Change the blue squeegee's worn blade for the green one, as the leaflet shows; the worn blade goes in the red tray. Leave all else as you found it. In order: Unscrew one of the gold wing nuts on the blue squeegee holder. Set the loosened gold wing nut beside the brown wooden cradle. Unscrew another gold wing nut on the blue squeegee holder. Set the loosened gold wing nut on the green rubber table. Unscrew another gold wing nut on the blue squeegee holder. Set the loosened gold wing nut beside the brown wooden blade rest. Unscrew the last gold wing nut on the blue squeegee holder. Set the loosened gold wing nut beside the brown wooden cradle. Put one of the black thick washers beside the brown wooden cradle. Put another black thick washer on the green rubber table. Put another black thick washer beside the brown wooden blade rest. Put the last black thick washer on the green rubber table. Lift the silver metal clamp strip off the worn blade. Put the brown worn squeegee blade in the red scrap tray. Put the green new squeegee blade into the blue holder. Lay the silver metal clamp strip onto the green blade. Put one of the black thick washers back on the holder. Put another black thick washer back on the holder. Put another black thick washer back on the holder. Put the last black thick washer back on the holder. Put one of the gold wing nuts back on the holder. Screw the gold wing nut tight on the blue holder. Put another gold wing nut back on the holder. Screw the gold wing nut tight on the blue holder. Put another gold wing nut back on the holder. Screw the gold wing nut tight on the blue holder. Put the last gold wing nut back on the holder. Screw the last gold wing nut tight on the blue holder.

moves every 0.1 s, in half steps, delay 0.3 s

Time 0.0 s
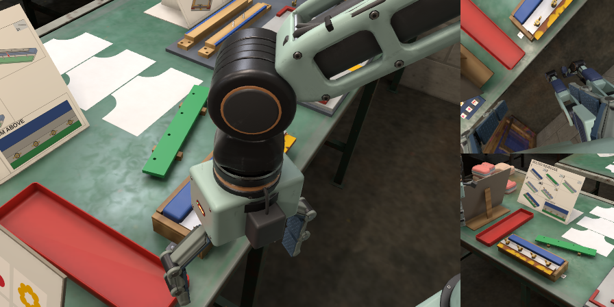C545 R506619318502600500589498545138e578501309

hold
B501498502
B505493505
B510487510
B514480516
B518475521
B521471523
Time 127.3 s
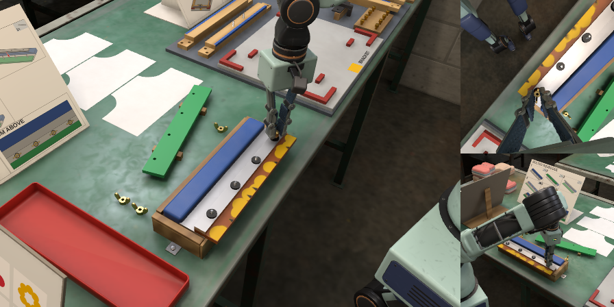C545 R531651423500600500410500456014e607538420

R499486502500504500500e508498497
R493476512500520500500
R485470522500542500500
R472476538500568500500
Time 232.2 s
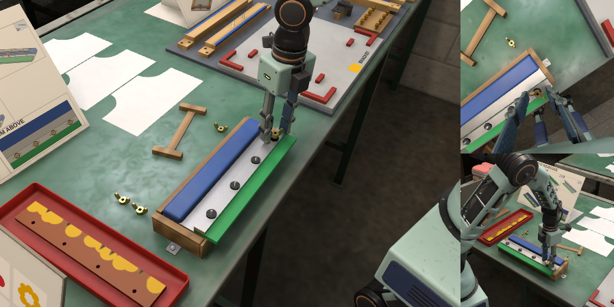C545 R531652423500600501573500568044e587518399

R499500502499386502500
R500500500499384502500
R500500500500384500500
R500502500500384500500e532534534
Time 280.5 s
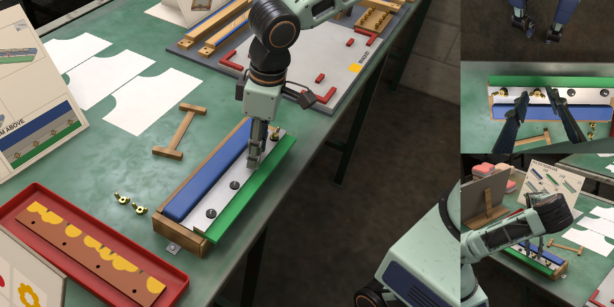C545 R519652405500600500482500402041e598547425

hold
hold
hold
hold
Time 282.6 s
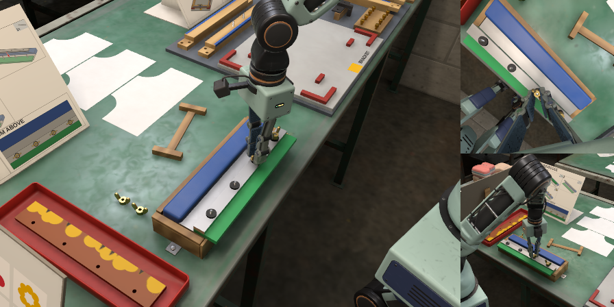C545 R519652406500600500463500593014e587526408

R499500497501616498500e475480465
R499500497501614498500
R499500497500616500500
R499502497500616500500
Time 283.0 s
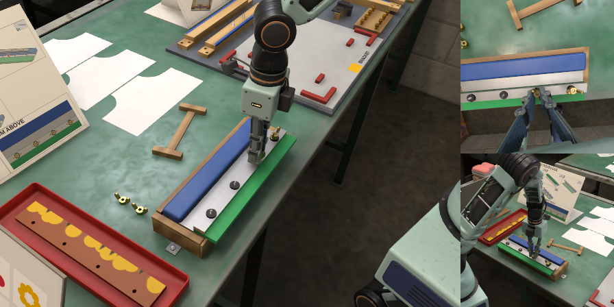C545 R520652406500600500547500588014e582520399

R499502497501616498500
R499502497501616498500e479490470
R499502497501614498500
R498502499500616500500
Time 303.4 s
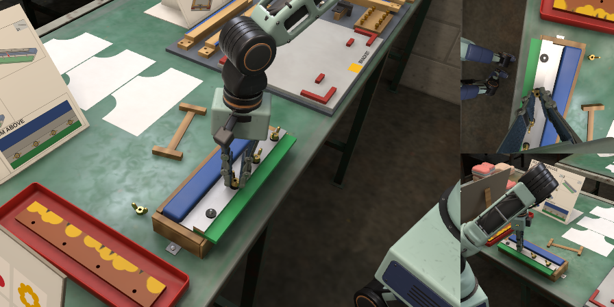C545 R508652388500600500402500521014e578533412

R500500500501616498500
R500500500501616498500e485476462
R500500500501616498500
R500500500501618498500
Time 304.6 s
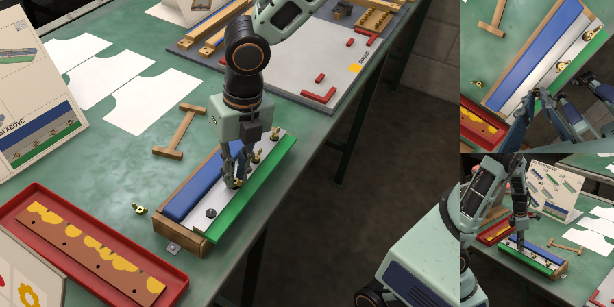C545 R508652388500600499596500530014e567517386

R500502500501614498500
R500502500501608498530
R500502500501562498500
R500500500500508500500
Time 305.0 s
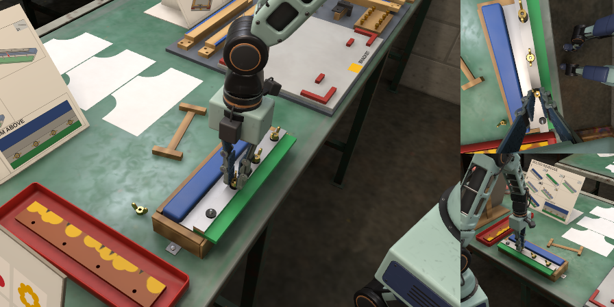C545 R508652388500600500584500445014e564515378

R500500500502448501500e508502518
R500500500502402501500
R500500500500384500500
R500500500498382499500
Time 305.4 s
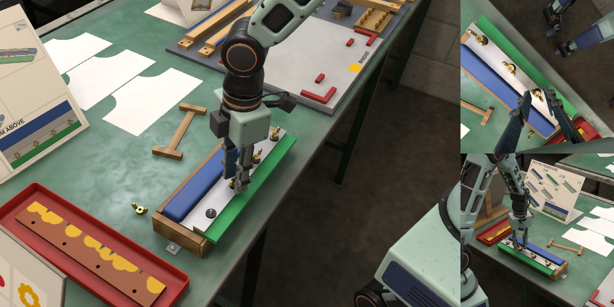C545 R508652388500600499550500413038e562514374

R500500500498384499500
R500500500499384502500e519512540
R500500500499384502500
R502500501500382500500
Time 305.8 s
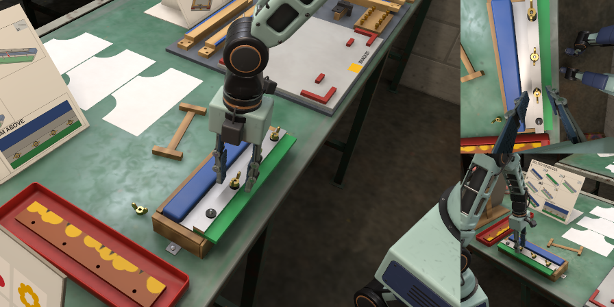C545 R508652388500600500594500465044e565515380

R500500500500382500500
R500500500498384499500e517520545
R500500500498386499500
R499500502499384502500
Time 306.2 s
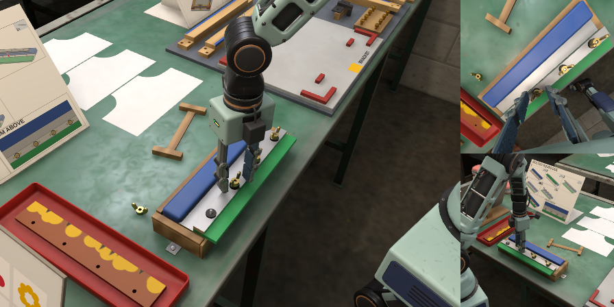C545 R508652388500600500580500560044e569518388

R500500500499384502500e517526543
R500500500500384500500
R499502502500384500500
R500502500500382500500e516536543
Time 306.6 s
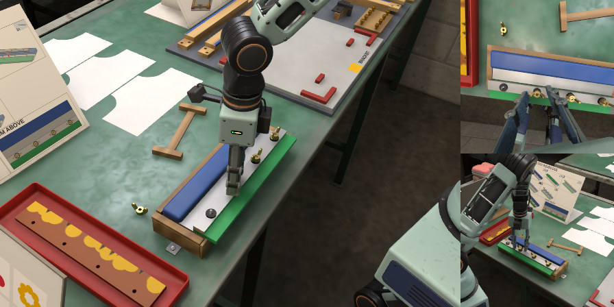C545 R508652388500600500503500600044e572522397

R500500500500382500500
R500500500500384500500
R500500500500386500500e513538537
R500500500500384500500
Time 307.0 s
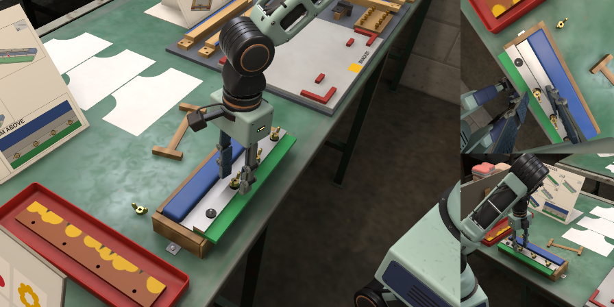C545 R508652388500600500424500565044e576529407

R500500500498384499500
R501500498498384499500e511540532
R500502500499384502500
R500502500499384502500
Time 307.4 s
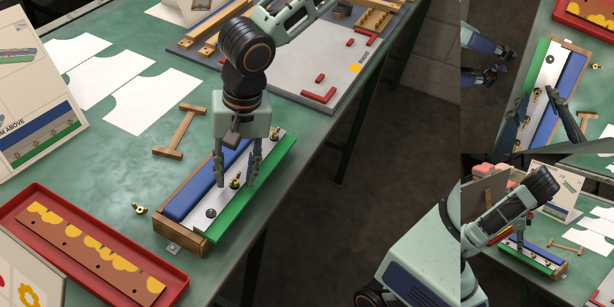C545 R508652388500600501402500483044e579537415

R500500500500384500500e508538524
R500500500500388500460
R500500500500396500460
R500500500500416500460e504530517
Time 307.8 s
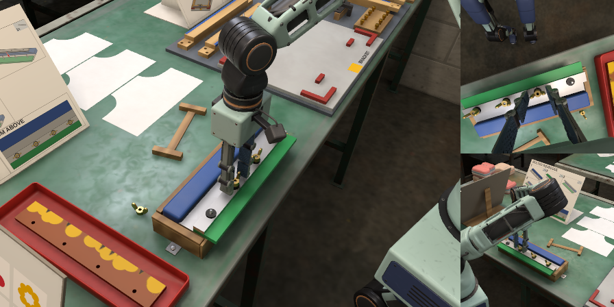C545 R508652388500600500452500412044e581545421

R500500500500452500464
R501502503500484500500
R499500502
hold
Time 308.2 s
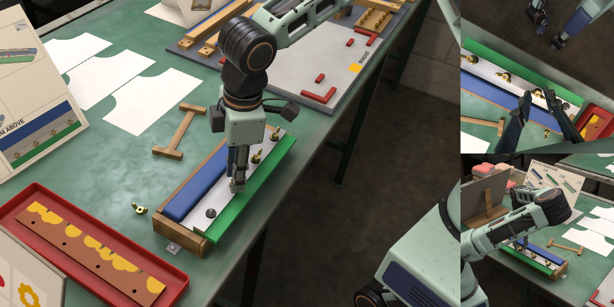C545 R508652388500600500526500404026e582553425

hold
hold
R499500502500550500500
R499500502500598500500
R499500502500618500500e494462478
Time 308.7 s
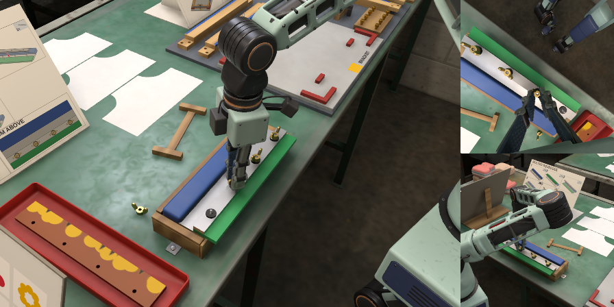C545 R508652388500600500533500406014e582554426

R499500502501620498500
R499500502501618498500e490464477
R499500502503618499500
R499500502503618499500e488462471
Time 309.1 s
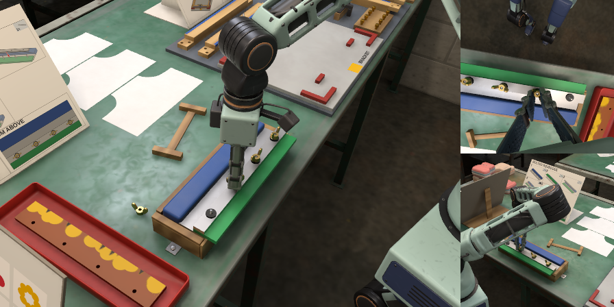C545 R508652388500600500477500403014e582548423

R499500502503620499500
R499500502501618498500
R500500500501616498500e485464466
R500500500501618498500
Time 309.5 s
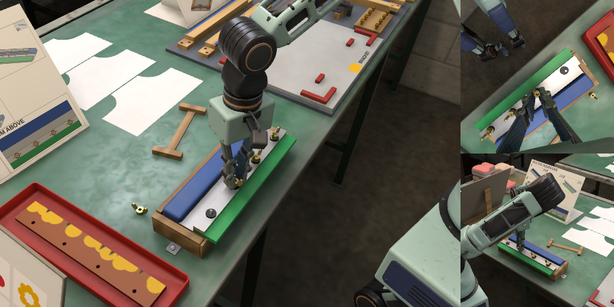C545 R508652388500600500410500456014e580540418

R500500500501614498500
R500502500501616498500e484466459
R500502500501616498500
R500502500501618498500e484472459
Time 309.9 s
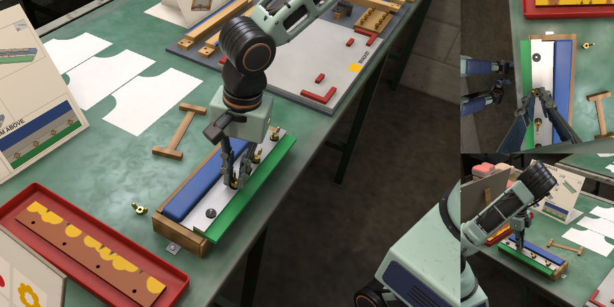C545 R508652388500600500409500541014e577532410

R500502500501616498500
R500502500501614498500
R500502500501614498500e481478460
R500502500501614498500
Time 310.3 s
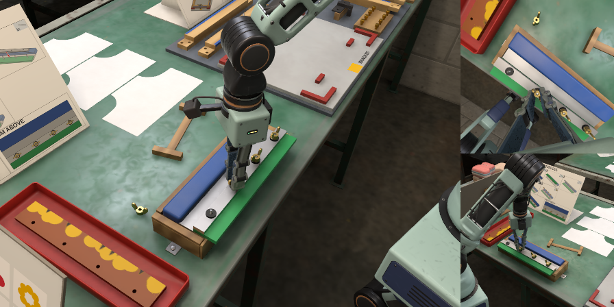C545 R508652388500600499474500597014e574525401

R500502500501616498500
R500502500501616498500e482484463
R500502500501616498500
R500502500501616498500
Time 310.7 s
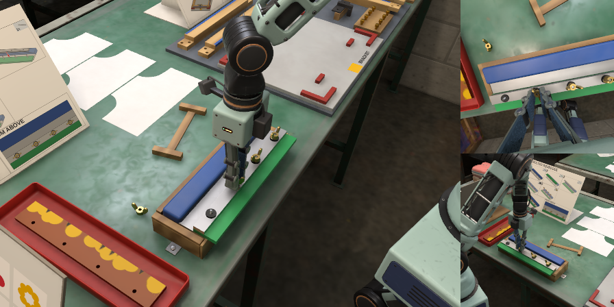C545 R508652388500600499557501582014e570520392

R500502500501616498500
R500502500501614498500e485492466
R500502500501616498500
R500502500501616498500
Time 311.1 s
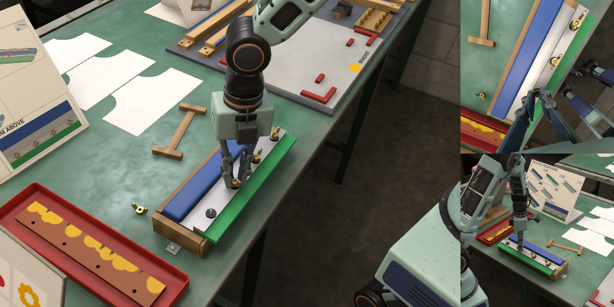C545 R508652388499600499600501508014e567516384

R500502500501608498530
R500502500501564498500
R500502500501506498500
R500500500500448500500e507502520
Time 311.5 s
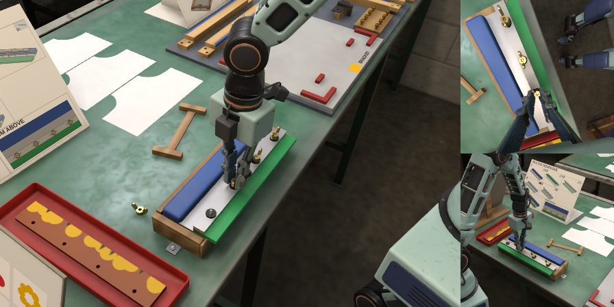C545 R508652388499600499570500429014e564515376

R500500500500404500500
R500500500500384500500
R498500499499382502500e516508536
R500500500499384502500
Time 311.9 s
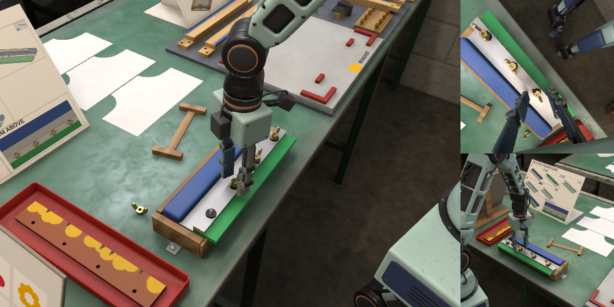C545 R508652388500600500561500421044e563515375

R502500501500384500500
R500500500500384500500e516514541
R499500502500382500500
R499500502498384499500
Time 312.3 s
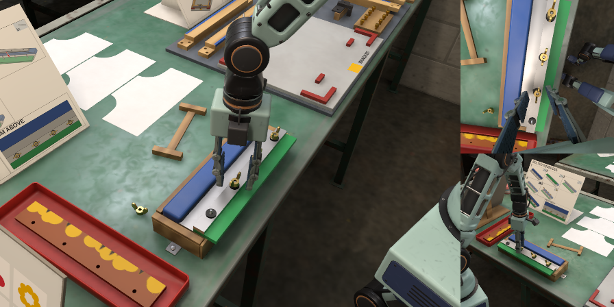C545 R508652388500600500600500498044e566516383

R499500497497384501500
R500500500499382502500e521524545
R502500501500382500500
R500500500500384500500
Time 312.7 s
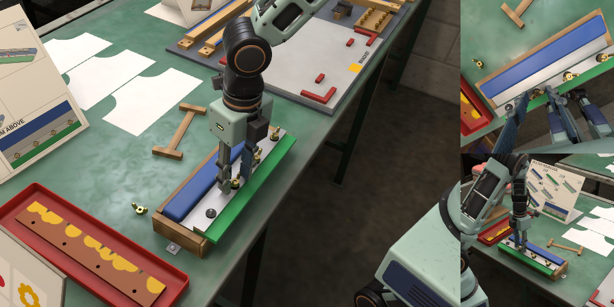C545 R508652388500600500565500576044e569519391

R498500499500384500500
R500502500500382500500e517534545
R500502500498386499500
R502500501498384499500
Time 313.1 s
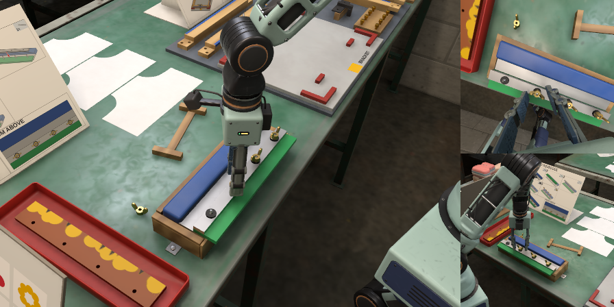C545 R508652388500600500482500598044e573524400

R500500500499382502500
R500500500499384502500e515538538
R500500500500386500500
R500500500500382500500
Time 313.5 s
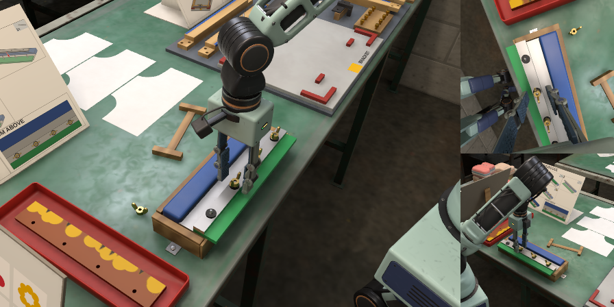C545 R508652388501600500412501547044e577532410

R500500500500384500500e511540532
R500500500500384500500
R500502500500384500500
R500502500500384500500e509538525
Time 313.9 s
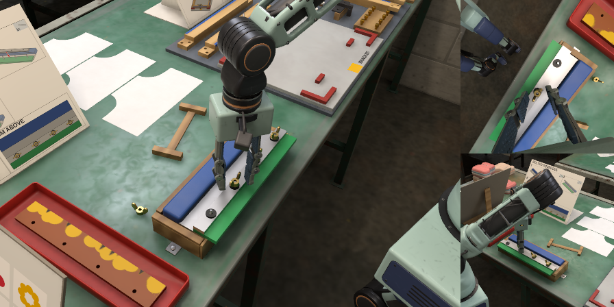C545 R508652388500600500408500461044e579540417

R500500500499388502460
R500500500499398502460
R500500500500416500460e505528515
R500500500500450500465
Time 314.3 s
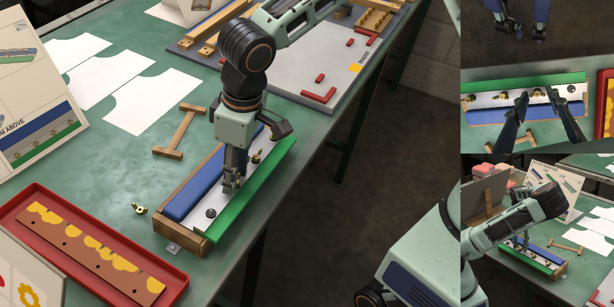C545 R508652388500600501462501408044e581548423

R501500503500484500500
hold
hold
hold
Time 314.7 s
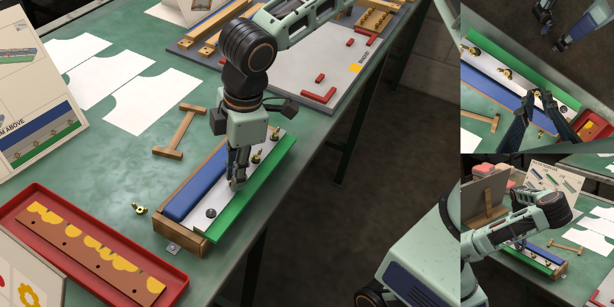C545 R508652388500600500532500405015e582554426

hold
R499500502501550498500
R499500502501598498500
R499500502501616498500e495464481
R500500500500618500500
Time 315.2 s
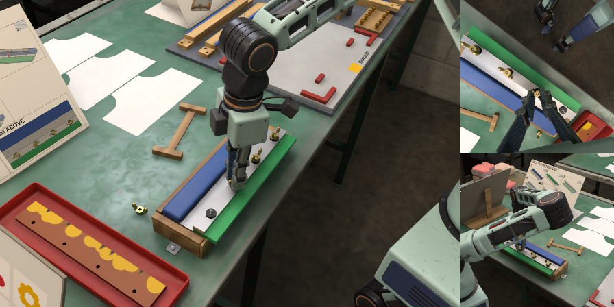C545 R508652388499600500533500406014e583554426

R500500500503618499500e492464477
R500500500501618498500
R500500500501614498500
R500500500501614498500e489462472
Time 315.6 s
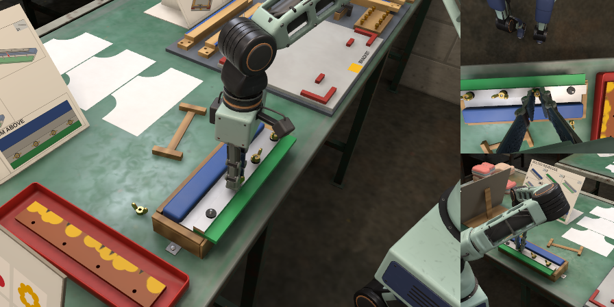C545 R508652388500600500456500410014e581547422

R500500500501614498500
R500500500501614498500
R500500500501616498500e484464464
R500500500501614498500
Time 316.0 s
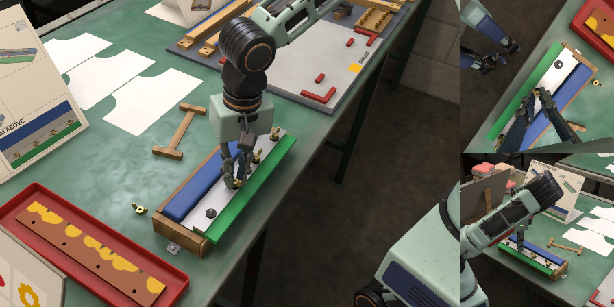C545 R508652388500600500403500477014e579539416

R500500500501616498500e482468463
R500500500501618498500
R500500500501614498500
R500500500501616498500e482474459
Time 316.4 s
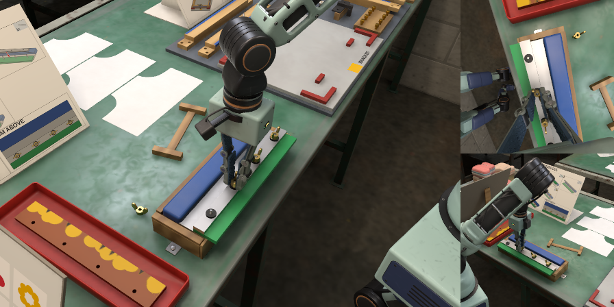C545 R508652388500600500420500559014e577531409

R500500500501616498500
R500500500501616498500
R500500500501616498500e483480461
R500500500501614498500
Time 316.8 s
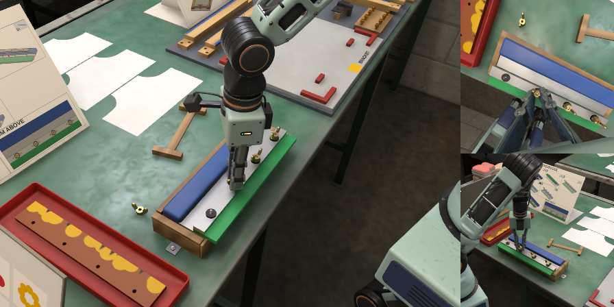C545 R508652388500600500495500600014e573524400

R500500500501616498500
R500500500501616498500
R500502500503616499500e484486464
R500502500503614499500
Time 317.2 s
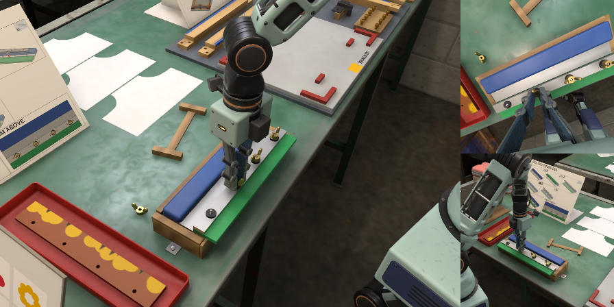C545 R508652388500600499574501568014e570519391

R500502500501614498500
R500502500501614498500
R500502500501616498500
R500502500501608498530
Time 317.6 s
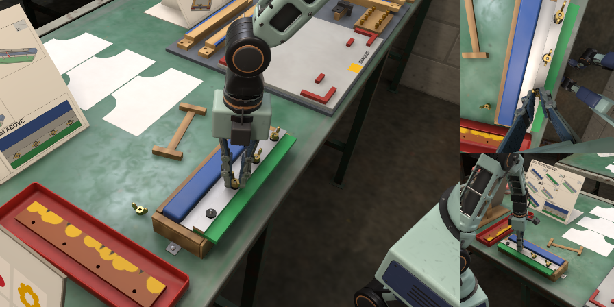C545 R508652388499600500599501486014e566516383

R500502500501562498500e492498486
R500500500500506500500
R500500500500448500500
R500500500500404500500
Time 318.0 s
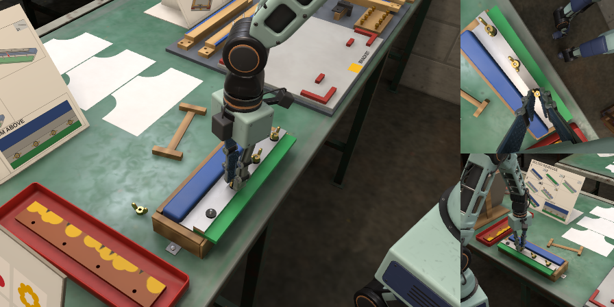C545 R508652388499600500555500416015e563514375

R500500500500386500500
R499500502499382502500e517508539
R500500500499382502500
R502500501500382500500
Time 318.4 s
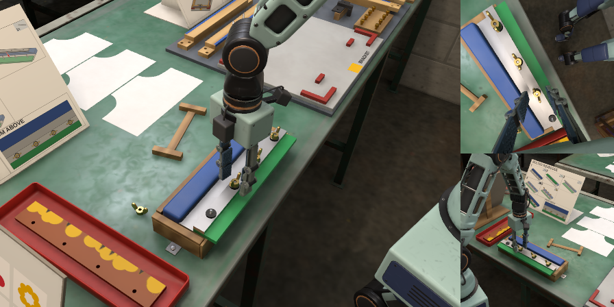C545 R508652388500600500577500436044e564515378

R500500500500382500500e518516541
R500500500500384500500
R499500502500384500500
R500500500498384499500
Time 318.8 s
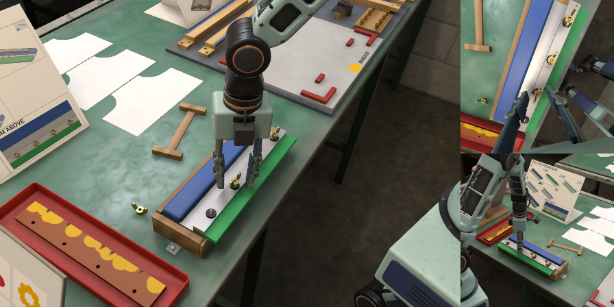C545 R508652388500600500598500520044e567517385

R500500500498384499500e518524548
R500500500499384502500
R500500500499382502500
R500502500500384500500e516532543
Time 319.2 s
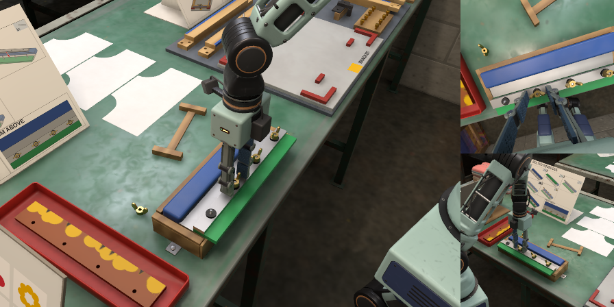C545 R508652388500600500545500589044e571521394

R500502500500384500500
R500500500500386500500
R500500500500384500500e514536540
R500500500500384500500
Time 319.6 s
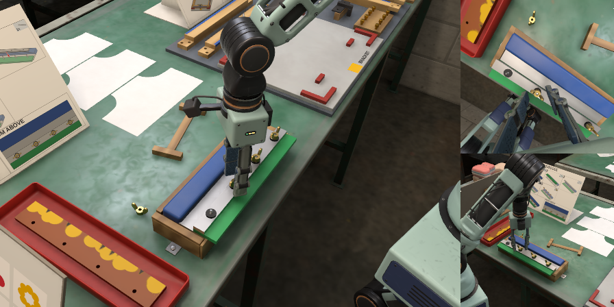C545 R508652388500600500459500591044e574527404

R500500500500384500500
R500500500500382500500e511540537
R500500500500384500500
R499502502500382500500
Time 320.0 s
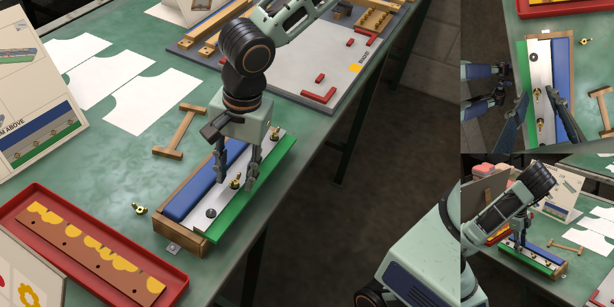C545 R508652388500600500404500527044e578534412

R500500500500382500500e511540528
R500500500500382500500
R502500501498382499500
R500500500498386499460e508536523
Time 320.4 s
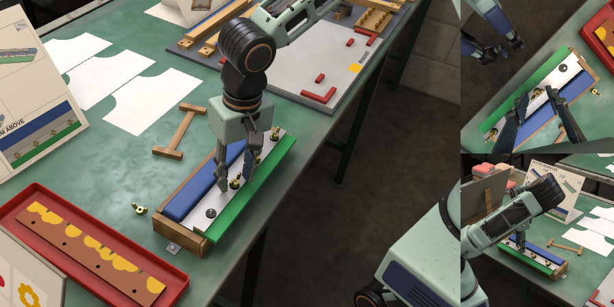C545 R508652388500600501418500442044e580542419

R498500499499398502460
R500502500499414502460
R502502501500450500464
R501500503500484500500
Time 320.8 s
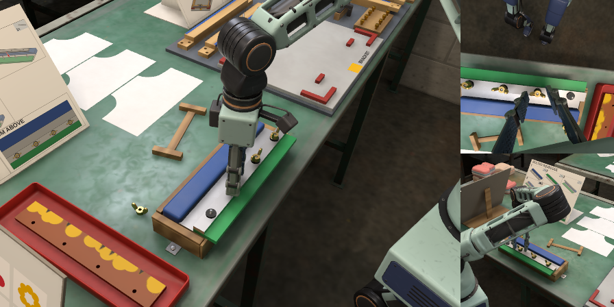C545 R508652388500600500493500400044e582551424

R499500502502498501500
hold
hold
hold
